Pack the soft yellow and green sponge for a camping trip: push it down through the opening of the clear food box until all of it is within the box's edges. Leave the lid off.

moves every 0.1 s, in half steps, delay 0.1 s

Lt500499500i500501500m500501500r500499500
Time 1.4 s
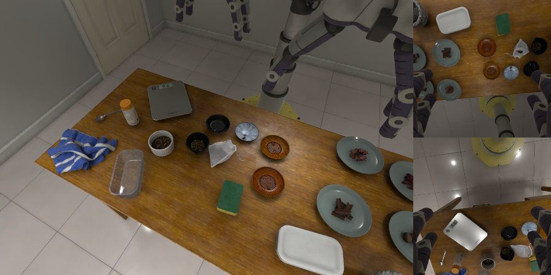C555 R501587435500600500584500445202t529383735i529616735m471616735r471384735e470491548 L559575330500600500416500554202t529617735i529383734m471383734r471617734e677495328

L499500498499500503500t500488500i500512500m500512500r500488500
L499500498499500509500i500512500m500512500r500488500
L499502496500498515500t500489500i500511500m500511500r500489500
L497504493501498519500t500494500i500511500m500511500r500489500
L494506491500498522500t500495500i500511500m500511500r500489500
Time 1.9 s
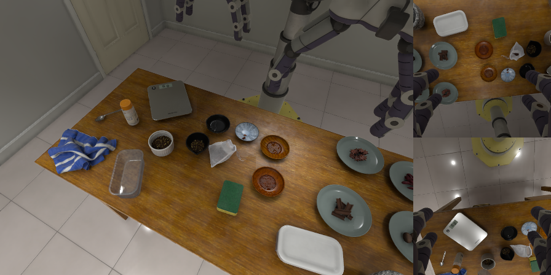C555 R501587435500600500584500445202t529383735i529616735m471616735r471384735e469491548 L558575329493600499416494554181t529604735i529397735m471397735r471603735e681501327

L495506493500500522500t500495500i500511500m500511500r500489500
L496506495500500515500t500493500i500511500m500511500r500489500
L494506496500500511500t500492500i500511500m500511500r500489500
L490504497498500507500t500492500i500511500m500511500r500489500
L493506498499500509500t500492500i500511500m500511500r500489500e465622488
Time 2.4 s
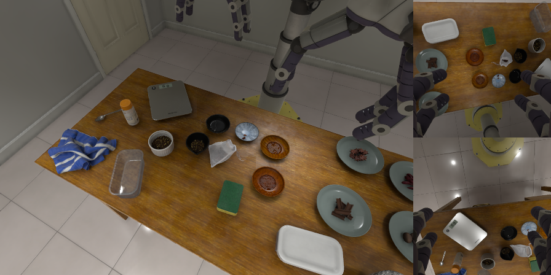C555 R501587435500600500584500445202t529383735i529616735m471616735r471384735e469491548 L556576328476597500418480553153t529593735i529414735m471414735r471586735e686534322

L500508494498498507500t500492500i500512500m500512500r500488500e461628494
L499510496499498509500t500491500i500512500m500512500r500488500e466614501
L496508495498498507500t500491500i500512500m500512500r500488500e487556505
L497506497498498507500t500490500i500512500m500512500r500488500e498540507
L486512486498496516500t500490500i500512500m500512500r500488500e504562516
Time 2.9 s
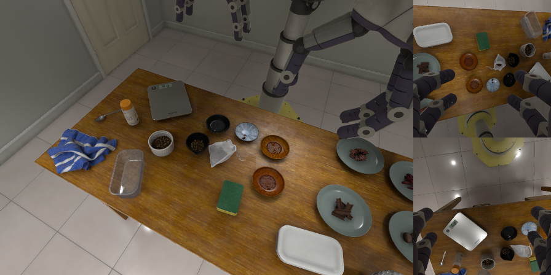C555 R501587435500600500584500445202t529383735i529616735m471616735r471384735e470491548 L554577327466594499420472552118t529578735i529434735m471434735r471566735e677568321

L473524476498496527500t500490500i500512500m500512500r500488500e498608529
L461536466498494529500t500490500i500505500m500505500r500495500
L446544457497490520500t500489500i500504500m500504500r500496500
L436550452497488508500t500488500i500502500m500502500r500498500
L435552455494490496500t500498499i500504499m500504499r500496499e485464484
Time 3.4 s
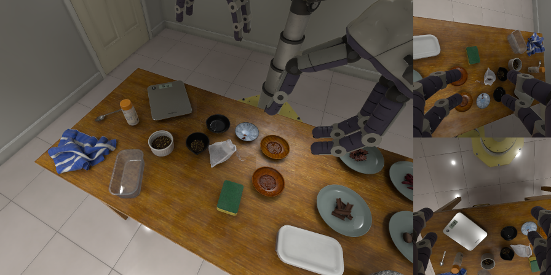C555 R501587435500600500584500445202t529383735i529616735m471616735r471384735e470491548 L543584319450587497423458548094t529563735i529443735m471443735r471556735e676587327

L441548461493492488500t500498500i500501500m500501500r500499500e479440474
L455538468495492487500t500493499i500510499m500510499r500490499e475442475
L464530475496494489500t500481497i500523495m500523495r500477495
L470528478496494491500t500499500i500499500m500499500r500501500e457496489
L468530478496496491500t500503501i500491501m500491501r500509501e439522494
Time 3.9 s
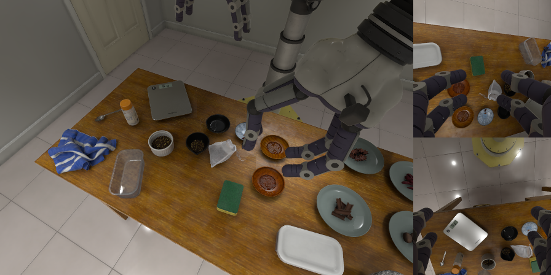C555 R501587435500600500584500445202t529383735i529616735m471616735r471384735e470491547 L532595310461592491416469545062t529547733i529460732m471459732r471541732e669575321

L465536477497496486500m500485503r500515503
L463538478496494484500
L458544476494494481500
L454554471494492479500
L449564469493492477500e407500498
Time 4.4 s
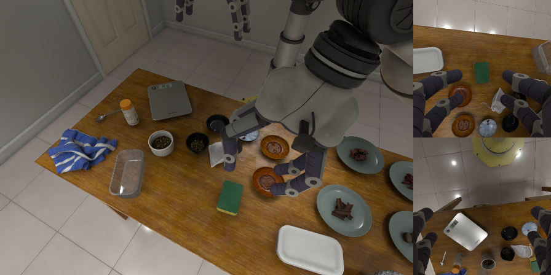C555 R501587435500600500584500445202t529383735i529616735m471616735r471384735e470491547 L523605304474596488411481542083t529554735i529446734m471446735r471554735e650580320

L448572467491492478500e426474493
L453572469489492483500e449460490
L458580471489492489500e462482498
L468578474490492496500
L479572480492492501500
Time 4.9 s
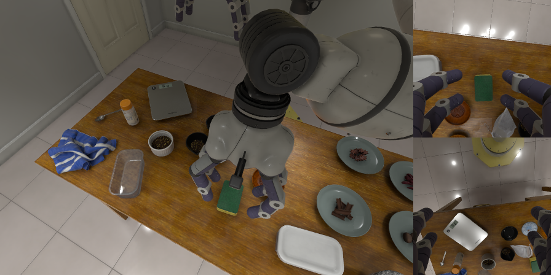C555 R501587435500600500584500445202t529383735i529616735m471616735r471384735e470491547 L511624296493598481406500535083t529554735i529446734m471446735r471554735e630577319

L489556487493494503500
L495538493493496505500
L499522496
hold
L502502499
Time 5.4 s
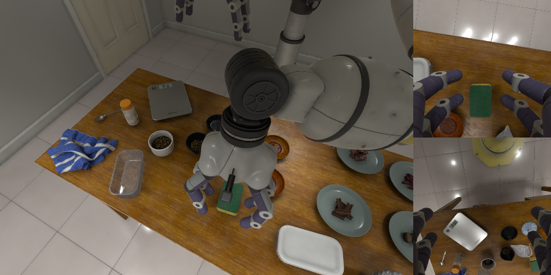C555 R501587435500600500584500445202t529383735i529616735m471616735r471384735e469491548 L509635293493597477405500531083t529554735i529446734m471445735r471554735e629581321

hold
hold
L502512499
L501526497
L500542496
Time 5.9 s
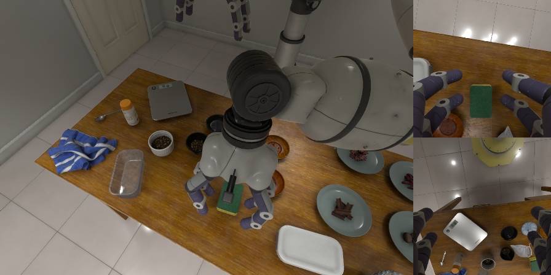C555 R501587435500600500584500445202t529383735i529616735m471616735r471384735e469491548 L509636293492597477405500531083t529554735i529446734m471445735r471554735e630581320

L499548492
L500546494
L500538494t500494500i500505500m500506500r500494500
L499528496t500488500i500511500m500512500r500488500
L499516496t500488500i500511500m500512500r500488500
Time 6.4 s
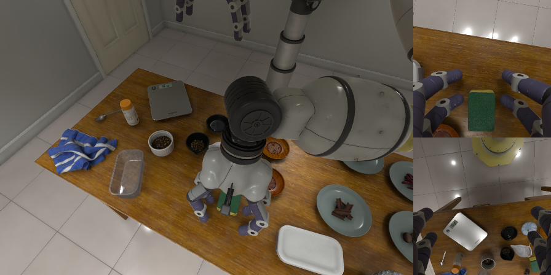C555 R501587435500600500584500445202t529383735i529616735m471616735r471384735e470491548 L509647292493597477405500531078t529551735i529448734m471448735r471552735e631584321

L500506500t500488500i500511500m500512500r500488500
Lt500488500i500511500m500513500r500488500
Lt500495500i500511500r500489500
Lt500495500i500504500m500506499r500494499
L500502500i500504500m500506499r500494499
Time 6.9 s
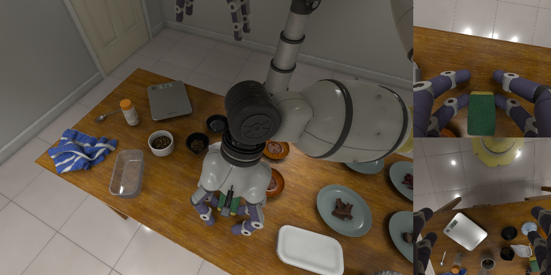C555 R501587435500600500584500445202t529383735i529616735m471616735r471384735e469491548 L509649291492597477405500531044t529534735i529465734m471463735r471537735e631585322

L500500500t500497499m500506498r500495498
L500492500t500499500i500503500m500505499r500495499
L498478501t500497499i500502499m500505498r500495498
L493454503498500501500i500502499m500505498r500494498
L484432504496498501500t500499500i500501500m500503499r500497499
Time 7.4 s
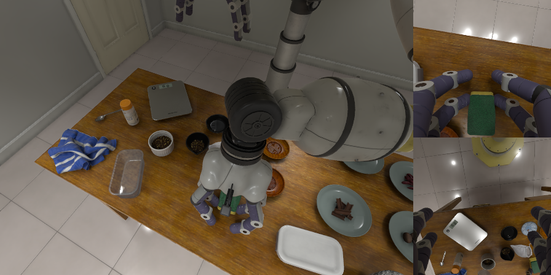C555 R501587435500600500584500445202t529383735i529616735m471616735r471384735e470491548 L509646292492597476405500531037t529531734i529468734m471465735r471535735e631584321

L470418510491494499500t500499500i500503500m500505499r500495499
L457418517484492498500
L443424525478490498500
L434434528476488499500t500502501i500498501m500503500r500497500
L422446531476488499500i500497501m500504500r500496500e403476515
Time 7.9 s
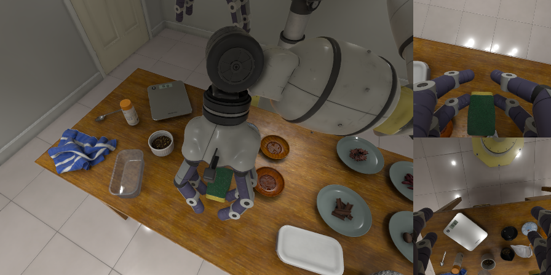C555 R501587435500600500584500445202t529383735i529616735m471616735r471384735e470491548 L499626295493593464403503526032t529529734i529471734m471465734r471535734e620581322

L413456535477488501500e403450511
L411464535477488501500t500501500m500506499r500494499e407434511
L411470535477490503500m500506499r500494499e409428515
L408478534478492504500m500506499r500494499e413426519
L406486535478494504500m500506499r500494499e412426527
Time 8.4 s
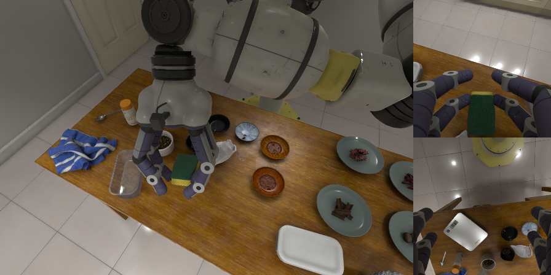C555 R501587435500600501584500445202t529383735i529616735m471616735r471384735e470491547 L477615303498584445401507514037t529531735i529469734m471466735r471534735e595568326

L407490537480494504500m500507499r500493499e409430536
L407494537481494506500e406436544
L405500538479494506500m500507498r500493498e406452555
L410506538479494506500e407460563
L410508540480494508500e411466568
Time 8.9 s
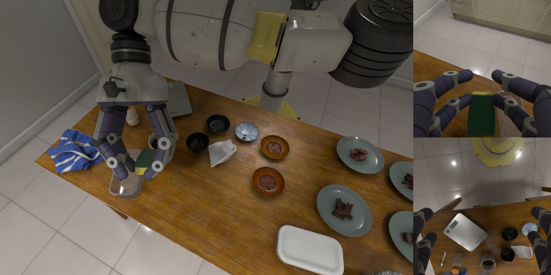C555 R501587435500600501584500445202t529383735i529616735m471616735r471384735e470492547 L453613311501571430400506505037t529532735i529469734m471468735r471533735e569552337

L419512539480496508500m500506498r500494498e415476573
L433518533479496506500r500494498e432494566
L448514525480498508500m500506498e441492558
L472520522485498506500e464498538
Re499496503 L481510512491500504500e480490521
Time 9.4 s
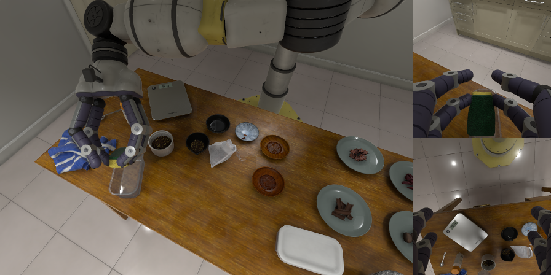C555 R501587435500600500584500445202t529383735i529616735m471616735r471384735e470492547 L436615318503557418400501497038t529532735i529469734m471468735r471532735e547547356

Le493498509
Re498492501 L496500501499502503500
hold
L501510502m500505498
hold
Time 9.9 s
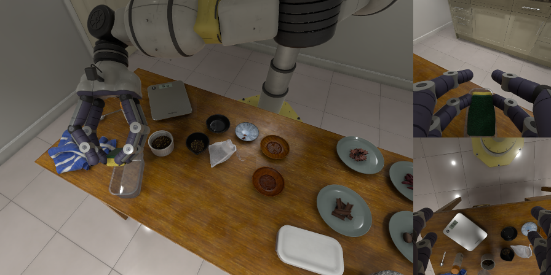C555 R501587435500600500584500445202t529383735i529616735m471616735r471384735e469491548 L435617319502554416400499498038t529532735i529469734m471469735r471532735e544546359

L502498499502500499500
L501500502
hold
hold
hold
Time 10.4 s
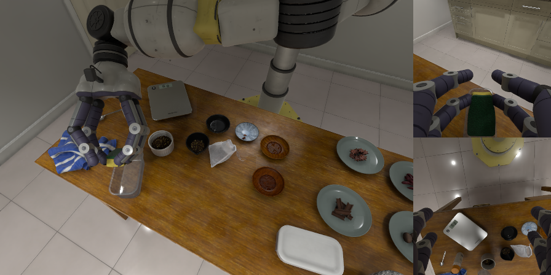C555 R501587435500600500584500445202t529383735i529616735m471616735r471384735e470491548 L435617319502555417400500498038t529532735i529469734m471468734r471532735e545546359

hold
Lm500505499
Lr500495498
hold
L500506500
L499516498
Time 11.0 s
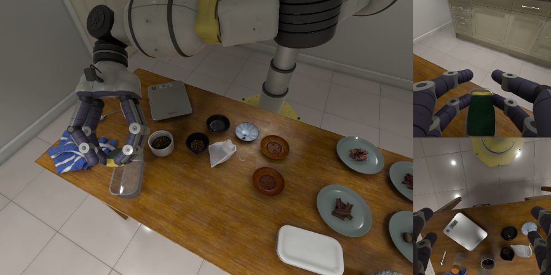C555 R501587435500600500584500445202t529383735i529616735m471616735r471384735e470491548 L435617319502555417400500498038t529532735i529469734m471468735r471531734e545546359

L499526498
L499536498502500499500
L500540500
L500542500
L499538503r500495499
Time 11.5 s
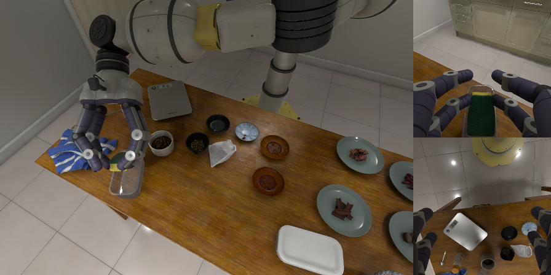C555 R501587435500600500584500445202t529383735i529616735m471616735r471384735e470491548 L435624319503556417400500497038t529532735i529469734m471468735r471532734e544550360

L501534502
L501526502
L500518500
L498508501t500512500i500488500m500492499r500508499
Lt500517500i500483500m500484499r500516499
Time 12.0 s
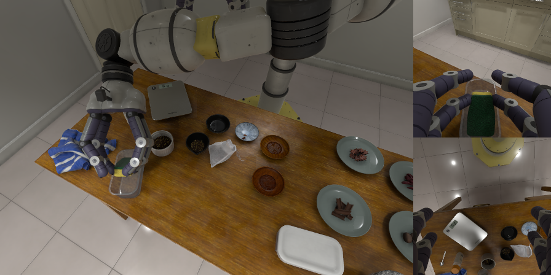C555 R501587435500600500584500445202t529383735i529616735m471616735r471384735e470491548 L435632319502556417400500497038t529532735i529468734m471468735r471532734e543554361

L500500500m500483499r500518499
Lm500486499r500514499
Lm500495501r500505501
Lm500500501r500499501
hold
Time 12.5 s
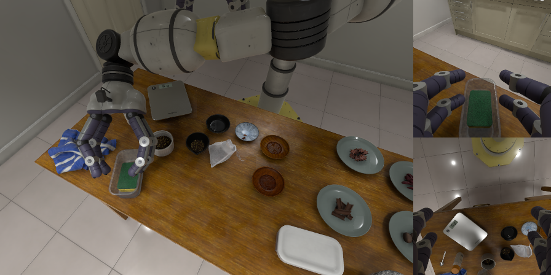C555 R501587435500600500584500445202t529383735i529616735m471616735r471384735e470491548 L435632319502556417400500498071t529548735i529452735m471449734r471551733e543554361

Lm500502500
hold
hold
L500490500
L501478502
L506454504
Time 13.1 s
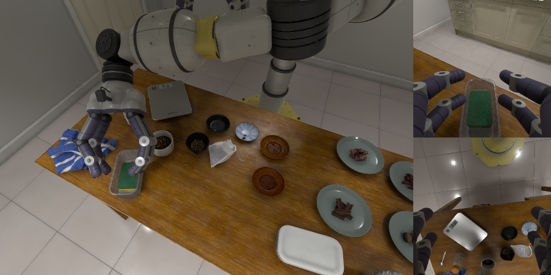C555 R501587435500600500584500445202t529383735i529616735m471616735r471384735e470491548 L435630319502556417400500498071t529548735i529452735m471451734r471549734e544553361

L511436506
L524422512
L536420520e523444471
Re500502500 L545428527e522430474
L547446526e519434482
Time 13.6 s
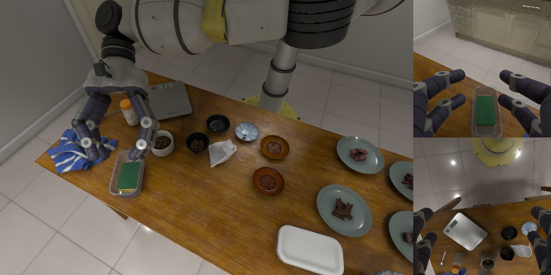C555 R501587435500600500584500445202t529383735i529616735m471616735r471384735e469491548 L440613323500556417400499499071t529549735i529452735m471451734r471549734e548544355

L539466521e512452491
L527482513e504468499
L513494506
hold
hold
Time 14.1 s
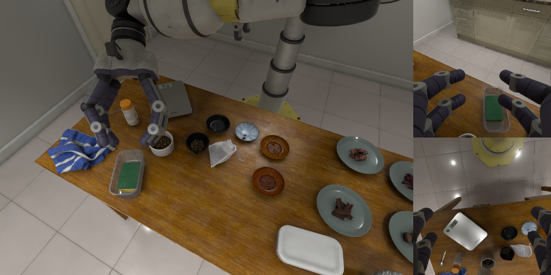C555 R501587435500600500584500445202t529383735i529616735m471616735r471384735e469491548 L447607327501556417400499499071t529549735i529452735m471451734r471549734e552532351

hold
hold
hold
hold
hold
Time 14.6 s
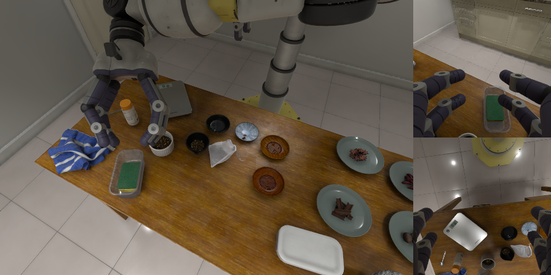C555 R501587435500600500584500445202t529383735i529616735m471616735r471384735e469491548 L448607327502556417400500498071t529549735i529452735m471451734r471549734e551533352

hold
hold
hold
hold
hold
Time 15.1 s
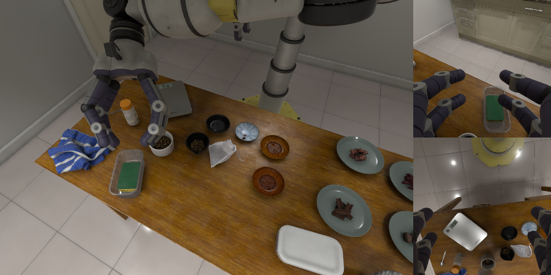C555 R501587435500600500584500445202t529383735i529616735m471616735r471384735e469491548 L447607327502556417400500498071t529549735i529452735m471451734r471549734e551533352

done
